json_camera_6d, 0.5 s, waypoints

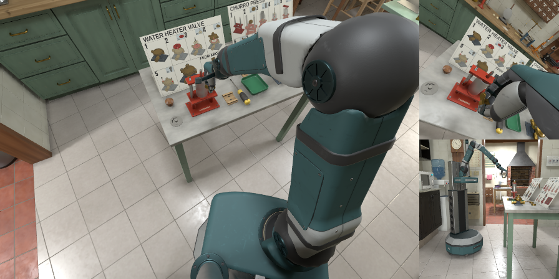R 0 -199 742, -7 49 87, -24 -86 46, 11, tips 15 32 124, 20 59 125, 4 57 126. Base. Head 12 62. Camera 1641, 0 -47 -88
{"arm": {"position": [0.000, -0.199, 0.742], "rotation": [-0.970, 0.175, -0.172, -0.236, -0.856, 0.459], "gripper": 0.011, "thumb": [0.015, 0.032, 0.124], "index": [0.020, 0.059, 0.125], "middle": [0.004, 0.057, 0.126]}, "base": [0.000, 0.000, 0.000], "head": [0.211, 1.081]}

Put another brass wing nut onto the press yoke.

{"arm": {"position": [-0.064, -0.259, 0.800], "rotation": [-0.946, 0.264, -0.190, -0.323, -0.834, 0.447], "gripper": 0.000, "thumb": [0.015, 0.044, 0.121], "index": [0.021, 0.055, 0.124], "middle": [0.004, 0.053, 0.124]}, "base": [0.000, 0.000, 0.000], "head": [0.212, 1.081]}
